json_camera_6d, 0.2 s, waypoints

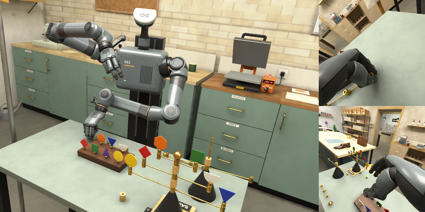R -174 -136 1084, 40 91 14, -3 16 -99, 46, tips 17 16 123, 26 78 124, 6 78 124, -13 40 67. L -354 154 1277, -11 93 35, 42 -27 87, 4, tips 16 -35 124, 24 -54 125, 6 -56 125, -13 -40 63. Camera 645, 10 -93 -35
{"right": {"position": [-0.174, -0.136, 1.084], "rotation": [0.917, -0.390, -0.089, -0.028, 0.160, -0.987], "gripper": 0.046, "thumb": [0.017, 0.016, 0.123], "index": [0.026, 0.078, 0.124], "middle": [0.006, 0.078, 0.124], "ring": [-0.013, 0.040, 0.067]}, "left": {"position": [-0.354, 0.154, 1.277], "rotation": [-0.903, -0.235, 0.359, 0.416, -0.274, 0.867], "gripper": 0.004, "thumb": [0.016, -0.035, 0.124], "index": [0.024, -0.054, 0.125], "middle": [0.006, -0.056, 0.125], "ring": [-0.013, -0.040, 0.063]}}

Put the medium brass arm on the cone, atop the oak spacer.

{"right": {"position": [-0.173, -0.136, 1.085], "rotation": [0.920, -0.382, -0.086, -0.026, 0.160, -0.987], "gripper": 0.047, "thumb": [0.017, 0.015, 0.123], "index": [0.026, 0.078, 0.124], "middle": [0.006, 0.078, 0.124], "ring": [-0.013, 0.040, 0.067]}, "left": {"position": [-0.343, 0.148, 1.297], "rotation": [-0.917, -0.226, 0.330, 0.385, -0.282, 0.879], "gripper": 0.000, "thumb": [0.017, -0.044, 0.121], "index": [0.023, -0.048, 0.123], "middle": [0.006, -0.053, 0.123], "ring": [-0.013, -0.040, 0.059]}}
